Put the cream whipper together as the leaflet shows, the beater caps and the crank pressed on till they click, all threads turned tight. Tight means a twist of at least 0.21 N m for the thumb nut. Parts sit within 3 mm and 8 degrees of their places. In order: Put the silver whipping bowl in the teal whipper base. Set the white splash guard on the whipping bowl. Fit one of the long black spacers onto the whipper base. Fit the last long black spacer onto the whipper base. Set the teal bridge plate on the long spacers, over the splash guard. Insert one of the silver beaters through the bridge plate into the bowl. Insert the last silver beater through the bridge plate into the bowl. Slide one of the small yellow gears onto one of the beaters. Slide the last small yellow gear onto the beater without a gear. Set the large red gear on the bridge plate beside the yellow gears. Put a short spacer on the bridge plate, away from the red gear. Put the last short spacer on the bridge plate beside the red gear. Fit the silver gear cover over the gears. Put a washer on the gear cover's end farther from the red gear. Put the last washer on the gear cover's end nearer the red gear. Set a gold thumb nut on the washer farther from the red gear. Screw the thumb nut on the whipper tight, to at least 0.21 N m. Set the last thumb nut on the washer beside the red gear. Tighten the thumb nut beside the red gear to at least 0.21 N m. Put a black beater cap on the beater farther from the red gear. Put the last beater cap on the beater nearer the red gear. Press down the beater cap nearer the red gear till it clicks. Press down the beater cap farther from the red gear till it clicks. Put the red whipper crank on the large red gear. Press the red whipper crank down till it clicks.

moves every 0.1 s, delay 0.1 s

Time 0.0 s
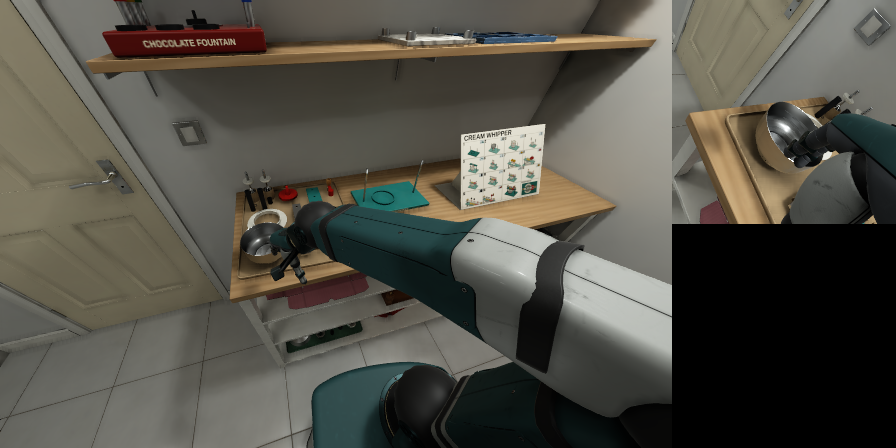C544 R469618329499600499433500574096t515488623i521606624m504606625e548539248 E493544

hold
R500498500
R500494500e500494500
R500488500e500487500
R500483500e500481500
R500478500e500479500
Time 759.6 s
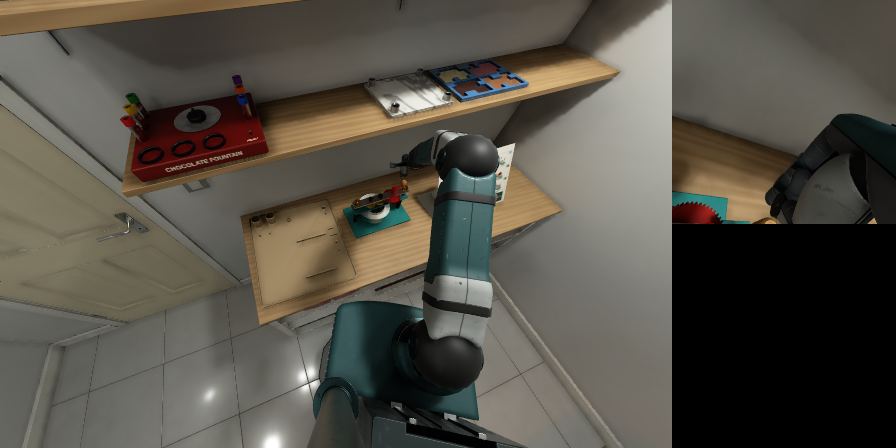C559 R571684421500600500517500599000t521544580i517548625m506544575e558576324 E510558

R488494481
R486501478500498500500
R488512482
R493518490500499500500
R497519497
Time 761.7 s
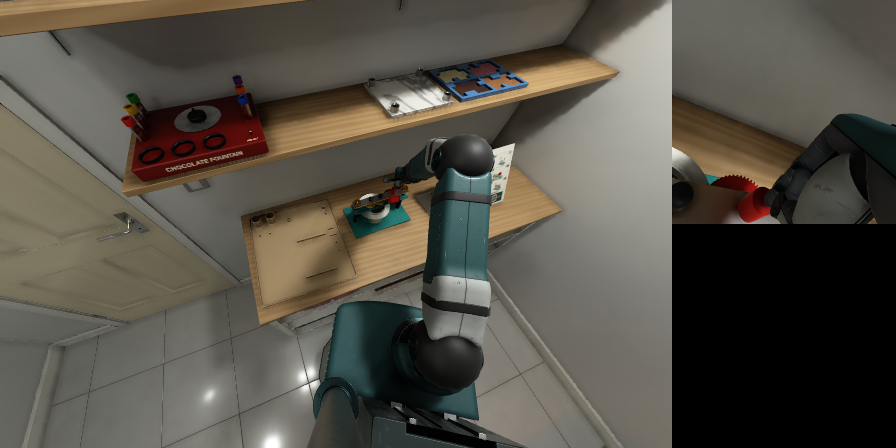C559 R565693413500600501514499599000t521544580i517546624m506544575e556576325 E510558

R500514498
R499517497i499504501
R500518497
R500501502500500500500i499505502
Ri499504502
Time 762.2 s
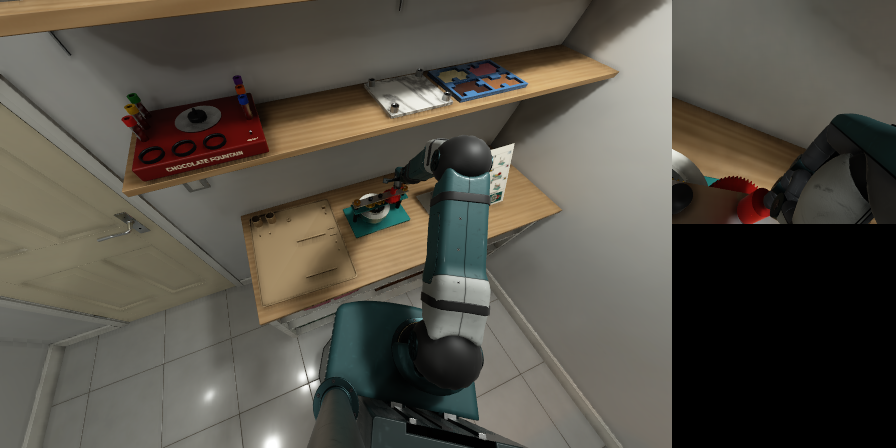C559 R565694414500600502514498599000t521544580i518544623m506544575e556577326 E510558

Ri499505502
R501502498i499503501
Ri499504501
hold
hold
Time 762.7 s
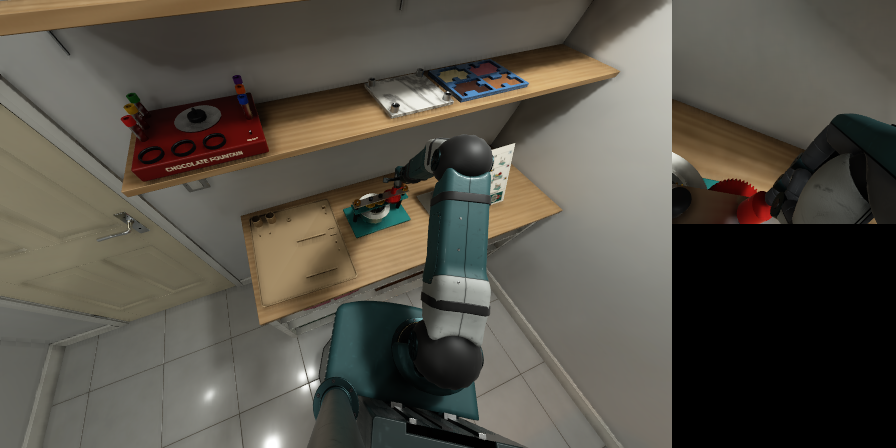C559 R565693414500600502514498599000t521544580i517547624m506544575e556576325 E510558

R501494499499500500500
R501484499498500500500
R500477501
R500477500498499500500i500502501
R500485500
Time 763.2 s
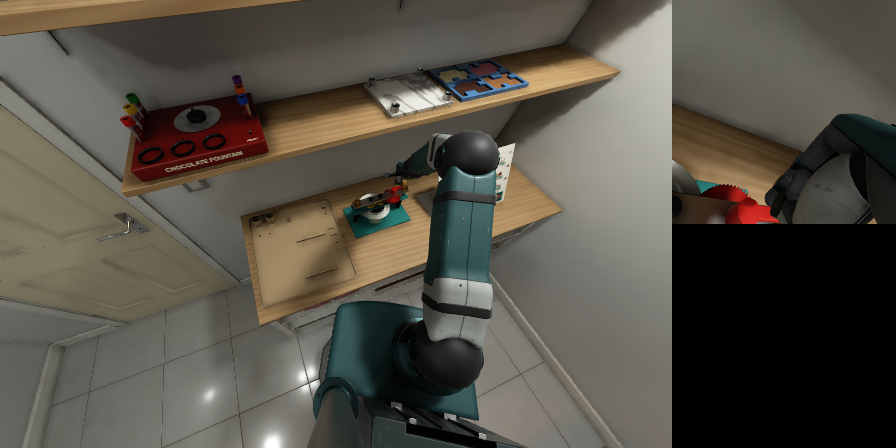C559 R565687414500600501514499599000t521544580i517547624m506544575e556573323 E510558

Ri500501500
R500499500i500499500
hold
R500500501
R498498510
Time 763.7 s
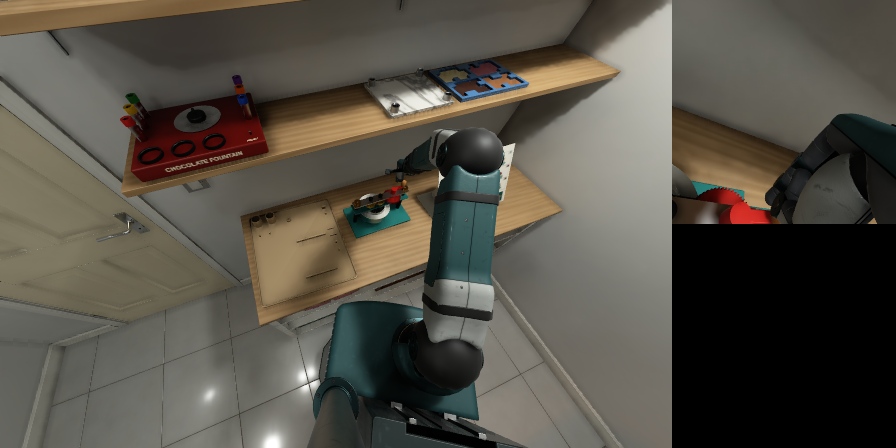C559 R565684414500600499514501599000t521544580i517548625m506544575e556570321 E510558

R496496522500499500500
R496504524
R497516518500499500500
R499522509
R500522503
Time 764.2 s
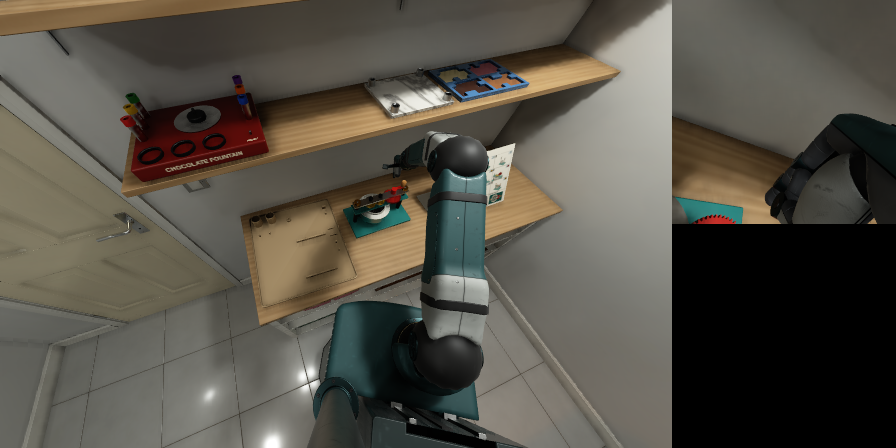C559 R563687423500600499512501599000t521544580i517548624m506544575e555578325 E510558

R500514500
R500505500
hold
hold
R505499499500501500500
R509498499
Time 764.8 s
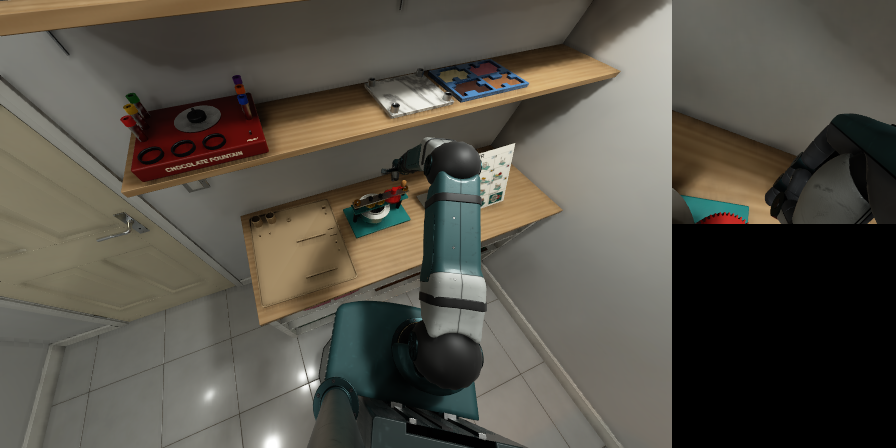C559 R563692423500600499512501599000t521544580i517548624m506544575e555582328 E510558

R511498498500502500500
R512499498501502500500
R511500496501502500500
R511500495500502500500
R509500494
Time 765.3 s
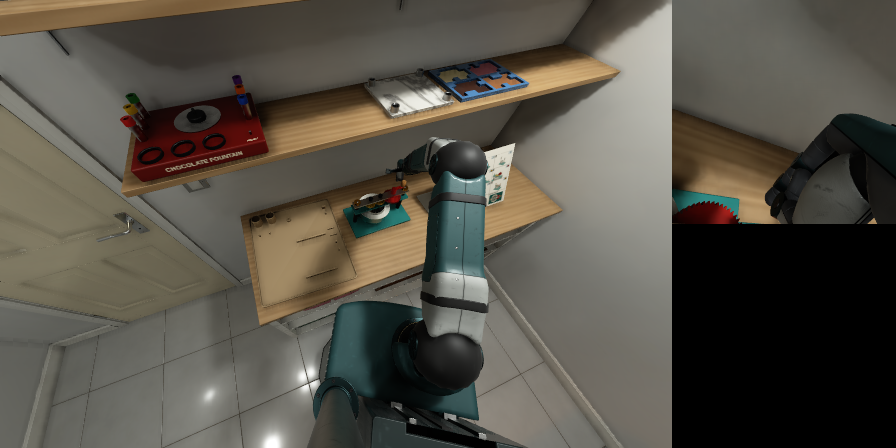C559 R569692422500600500515500599000t521544580i517548624m506544575e558581327 E510558

R507500495500501500500
R504500497
hold
hold
hold
hold
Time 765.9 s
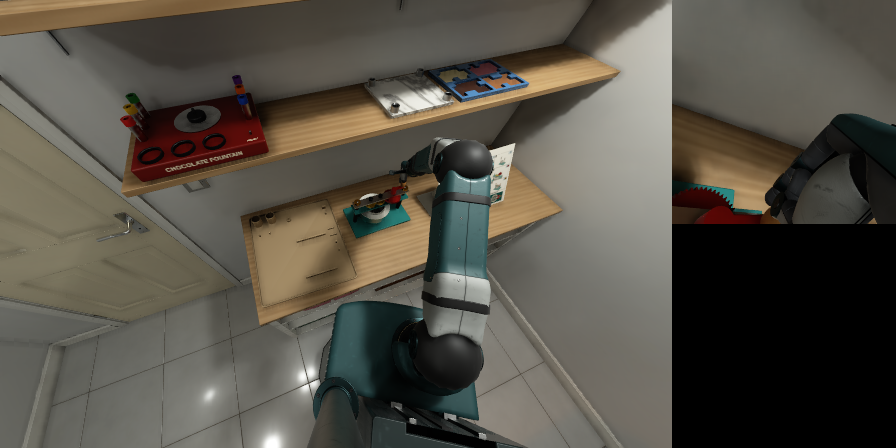C559 R572692420500600500517500599000t521544580i517548624m506544575e559580326 E510558

R498495502
R496489504
R497483503
R499480501
R500486500
hold
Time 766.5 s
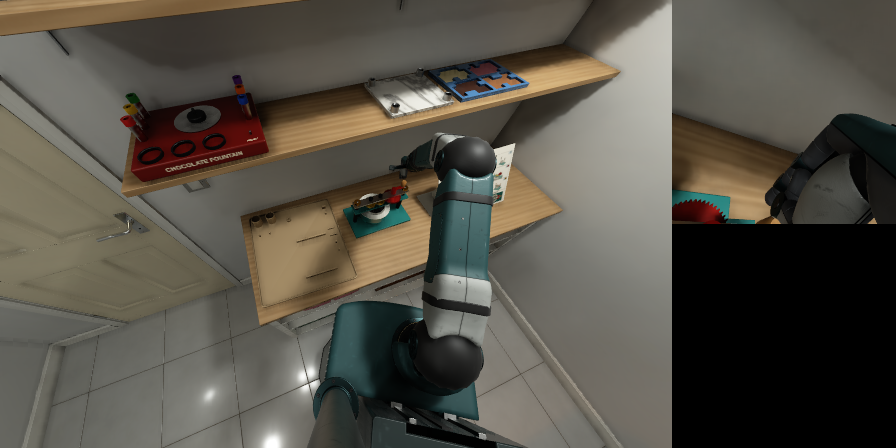C559 R571685421500600500517500599000t521544580i517548624m506544575e558577325 E510558

hold
hold
R499491491
R497483480
R495484468
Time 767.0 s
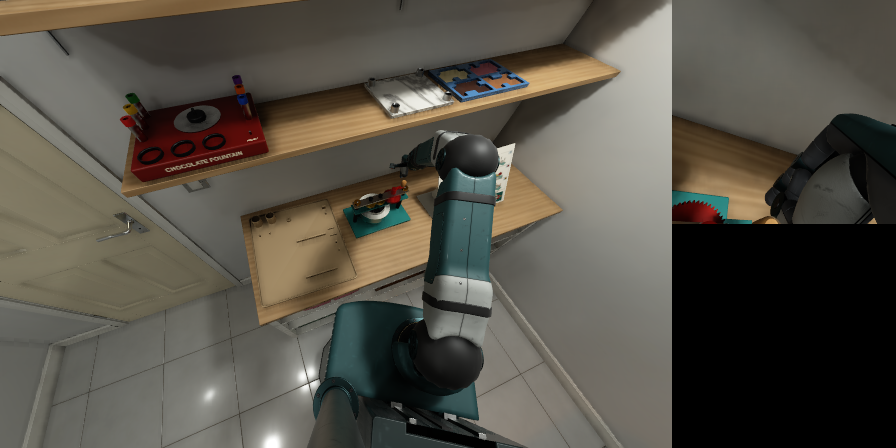C559 R570683419500600500517500599000t521544580i517548624m506544575e558574323 E510558

R494490459
R494494457
R494495459
R495495463
R495495467
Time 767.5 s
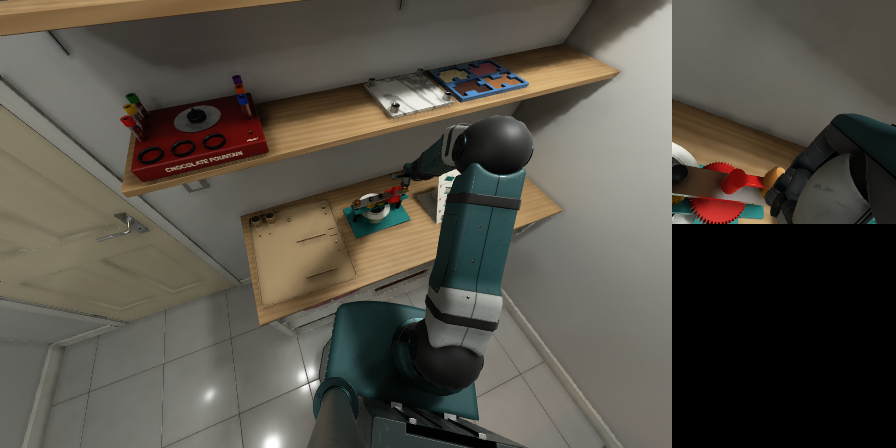C559 R567677400500600501517499599000t521544580i517548624m506544575e556559312 E510558

R496496472
R497497478
R498499487
hold
hold
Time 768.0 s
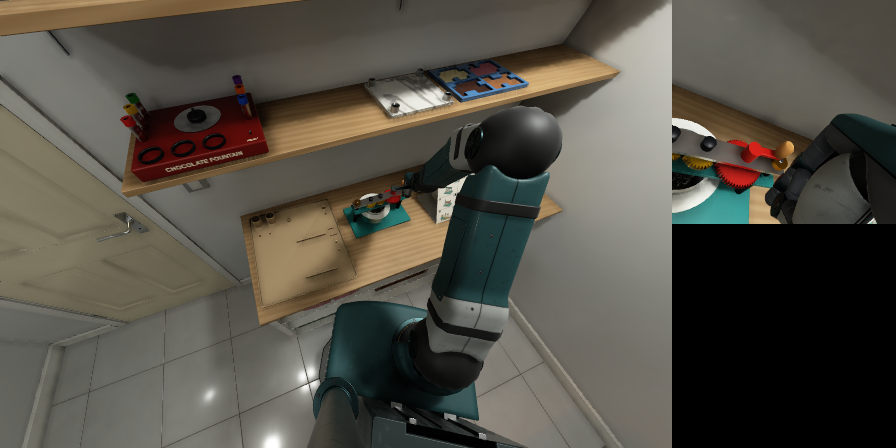C559 R566675386500600500517500599000t521544580i517548624m506544575e555552306 E510558

hold
Ri500501500
Rt499500508i499509503m500500504
Rt498491529i499528504m499502520
Rt495467543i501541503m498522542
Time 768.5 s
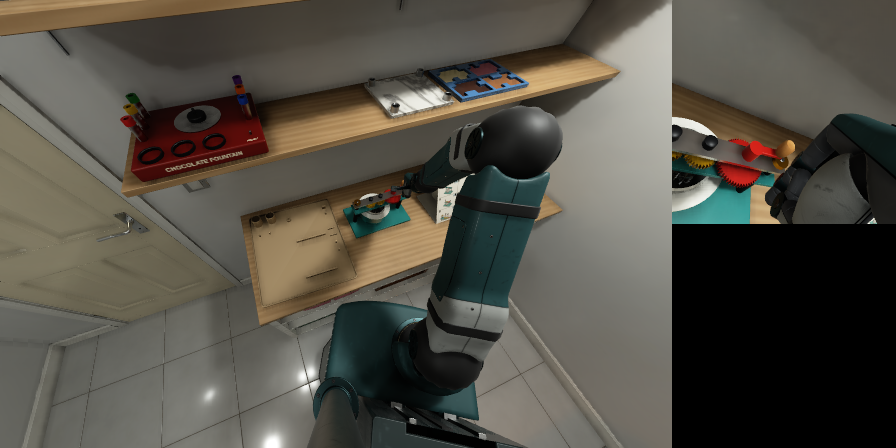C559 R565676386500600500517500599000t521544582i517550625m506543575e555552306 E510558

Rt495449534i503546498m498555544
Rt496454515i501533495m499553529
Rt498472500i504517496m500539509
Rt500488497m500518500
Rt500495499m500509499
